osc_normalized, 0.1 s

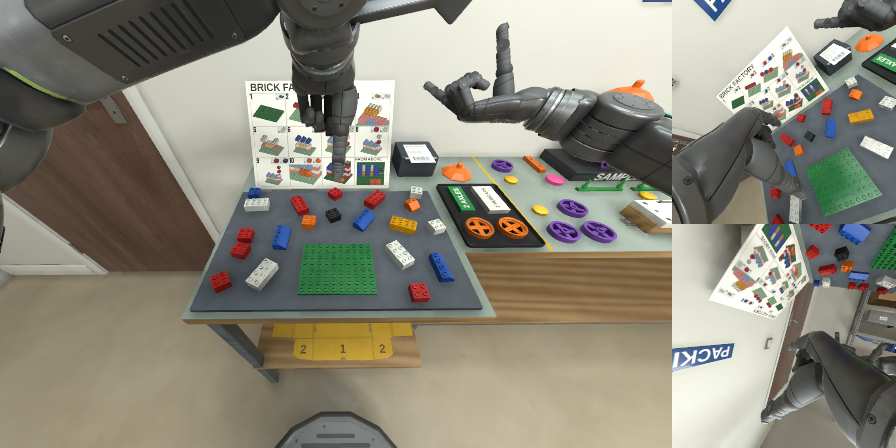R 641 -216 354, 62 47 64, 14 73 -67, 72, tips 15 -12 123, 16 105 124, 6 44 74, -10 40 66, -21 39 60. L 505 -5 268, 0 0 -100, -100 0 0, 72, tips 15 12 123, 15 -105 124, 6 -44 74, -10 -40 66, -21 -39 60. Base. Head 0 34. Camera 184 -3 436, 70 0 -72, 0 -100 0

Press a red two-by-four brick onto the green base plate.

[0.033, 0.068, -0.042, 0.213, 0.227, 0.010, -0.50, 0.000, 0.000, 0.000, 0.000, 0.000, 0.000, 0.000, 0.000, 0.000, 0.000, 0.000, 0.000, 0.000, 0.000, 0.000, 0.000, 0.000, 0.000, 0.000, 0.000, 0.000, -0.50, 0.000, 0.000, 0.000, 0.000, 0.000, 0.000, 0.000, 0.000, 0.000, 0.000, 0.000, 0.000, 0.000, 0.000, 0.000, 0.000, 0.000, 0.000, 0.000, 0.000]
